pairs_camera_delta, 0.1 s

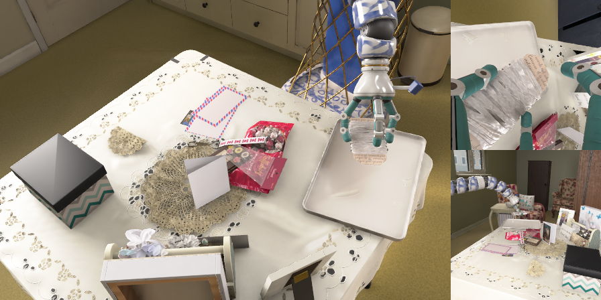R 340 -29 973, -1 99 12, -93 4 -37, 95, tips 0 -51 148, 51 30 147, -48 29 147. Camera 870, -9 -67 -74

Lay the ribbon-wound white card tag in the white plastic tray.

position x=+4 y=+25 z=+28 grip=-15 thumb thumb_x=+0 thumb_y=+4 thumb_z=+0 index index_x=+0 index_y=+0 index_z=+0 middle middle_x=+4 middle_y=-5 middle_z=+0
